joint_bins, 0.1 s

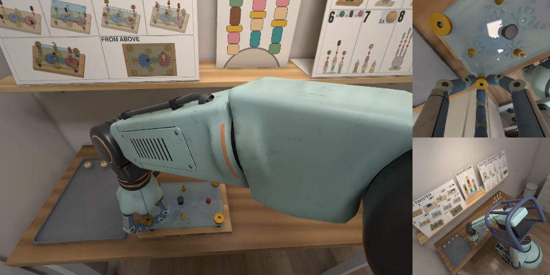R joints -49 9 100 -5 64 -159, 305 342 71, -9 5 -99, -86 -50 6, 22, tips 0 -19 147, 17 10 146, -16 8 147. Torso joints 28. Base. Head -3 42. Camera 105 206 518, 74 -4 -67, -5 -100 0

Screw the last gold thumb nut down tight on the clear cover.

128 128 129 128 127 128 11 128 128 128 128 128 128 128 128 128 128 128 128 128 128 128
